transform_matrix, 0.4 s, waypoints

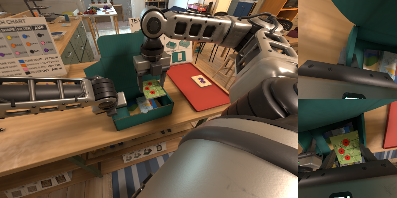R 341 -284 126, 0 -1 -100, -37 -93 1, 74. L 430 -141 25, 45 -17 -88, -36 -93 -1, 9. Base. Head -42 46. Camera 100 -54 399, 52 -47 -72, -67 -74 0
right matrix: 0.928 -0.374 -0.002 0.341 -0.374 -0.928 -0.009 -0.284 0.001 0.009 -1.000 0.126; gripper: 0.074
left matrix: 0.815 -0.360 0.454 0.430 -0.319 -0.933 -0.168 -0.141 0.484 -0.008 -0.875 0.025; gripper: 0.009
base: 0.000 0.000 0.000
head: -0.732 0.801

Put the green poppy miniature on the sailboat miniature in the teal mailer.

right matrix: 0.929 -0.371 0.001 0.356 -0.371 -0.929 -0.002 -0.270 0.002 0.001 -1.000 0.056; gripper: 0.068
left matrix: 0.817 -0.355 0.455 0.430 -0.312 -0.935 -0.168 -0.141 0.485 -0.004 -0.875 0.024; gripper: 0.000
head: -0.727 0.801
